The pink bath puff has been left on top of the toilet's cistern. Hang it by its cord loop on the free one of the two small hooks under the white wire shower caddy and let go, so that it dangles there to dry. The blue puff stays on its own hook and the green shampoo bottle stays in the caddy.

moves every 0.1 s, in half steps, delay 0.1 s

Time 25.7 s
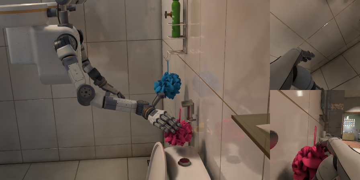C515 R539618559568559455498441420096t516483620i522607624m504609623r488605622l472601604e440593596 L464643712500600500400500496096t515512623i521394624m504394625r487393622l472396602e413588773

R454436562499494498500e449502476
R444452568499492498500
R441464573497492497500
R443472580497494497500
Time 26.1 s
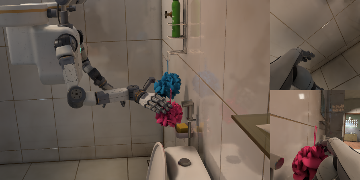C515 R529604573571557458502440420096t516483620i522607624m504609623r488605622l472601604e429594593 L464643712500600500400500496096t515512623i521394624m504394625r487393622l472396602e413588773

R446474585499494498500
R451478586499492496500e475512514
R454482591499492496500e482514520
R460484595499492498500e490520530
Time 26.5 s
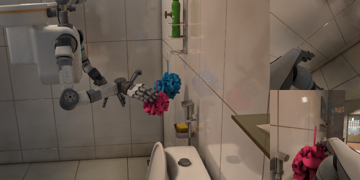C515 R517598592574555462504439421096t516484620i522607624m504609623r488605622l472601604e423597596 L464643712500600500400500496096t515512623i521394624m504394625r487393622l472396602e413588773

R464484594499492498500e496524538
R467486597499492496500e502526546
R471486598497492495500e507524552
R474486601497492495500
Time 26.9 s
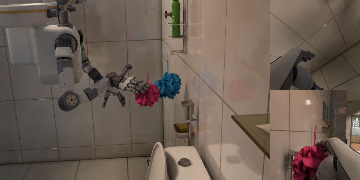C515 R509595613577553466508438422096t516483620i522607624m504609623r488605622l472601604e422602605 L464643711500600500400500496096t515512623i521394624m504394625r487393622l472396602e413588773

R474486601499492496500e496526576
R476486601499492496500e492526583
R481486600499492498500
R487488602499492498500t497507501i499491503m501497501
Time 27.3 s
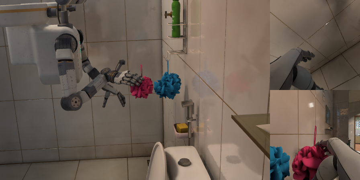C515 R503591635580551469511437423096t516483620i522607624m504609623r488605622l472601604e422607622 L464643712500600500400500496096t515512623i521394624m504394625r487393622l472396602e413588773

R497488601497492495500
R511490603497492495500
R530492595499492498500e554490558
R553492581501492498500t500507502i499492503r500498500e587478536
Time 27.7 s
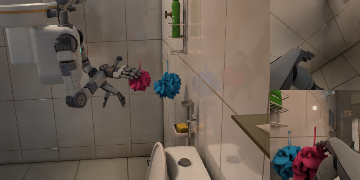C515 R504589658583548473513435425096t514483620i522607624m504609624r488605622l472601604e429607638 L464643712500600500400500496096t515512623i521394624m504394625r487393622l472396602e413588773

R570494561e597468524
R575496537500498500500e588466514
R568498518e574466504
R552498508e553472496
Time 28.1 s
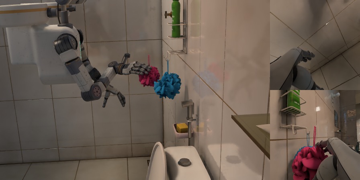C515 R519588670584547475514435425096t514482620i522607624m504608624r487604622l472601604e448600642 L464643712500600500400500496096t515512623i521394624m504394625r487393622l472396602e412588773

R532498503t501508502m500499500e535480495
R514500502e518490497
R504500499
hold
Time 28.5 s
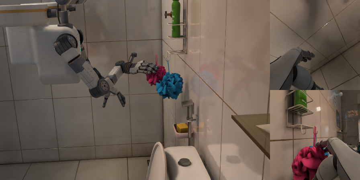C515 R525588671584548475514435425096t515482620i522607624m504608624r487604622l472601604e453597642 L464643712500600500400500496096t515512623i521394624m504394625r487393622l472396602e412588773

hold
hold
R508496502
R518492503e518488501
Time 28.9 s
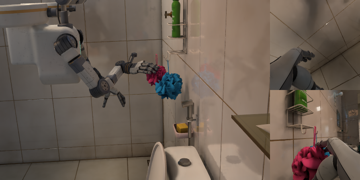C515 R525588670584548475515435425096t516482620i522607624m504608624r487604622l472601604e453597642 L464643712500600500400500496096t515512623i521394624m504394625r487393622l472396602e413588773

R526490503e530480498
R529492502e530478496
R527494501e523480500
R527498501e521482499
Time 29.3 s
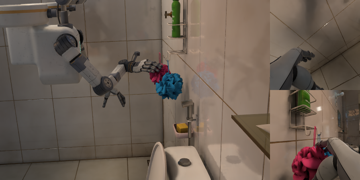C515 R531586671584548475515435425096t516482620i522607624m504608624r487604622l472601604e459592641 L464643712500600500400500496096t515512623i521394624m504394625r487393622l472396602e412588773

R526506503e518484501
R522514502e512488501
R515518504e508492502
R509520505e505494504
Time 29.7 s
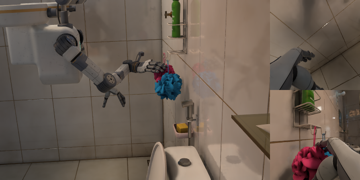C515 R536588671584548475515435425096t516482620i522607624m504608624r487604622l472601604e463589642 L464643712500600500400500496096t515512623i521394624m504394625r487393622l472396602e412588773

R503518505e504496501
R501514502e504496499
hold
hold
